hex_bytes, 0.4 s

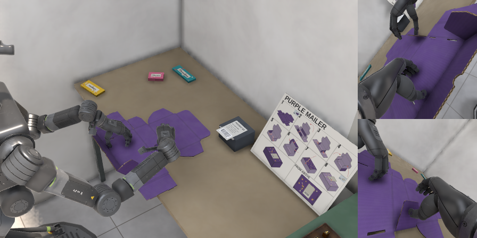R -80 1320 1327, -6 88 47, -10 -48 87, 57, tips 15 11 124, 21 83 125, 4 83 125, -12 84 122, -28 85 109. L -272 1369 1352, 1 100 0, -99 1 -12, 57, tips 16 -11 124, 21 -83 125, 4 -84 125, -12 -83 122, -27 -86 109. Base. Camera 2166, 0 67 74, 100 0 0

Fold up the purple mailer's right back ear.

87F83C9C88AE7ED7F86D38008008008008008008008008008008008008008008008008008008008008007067ED80780C8008008007FA8167F4800800800800800800800800800
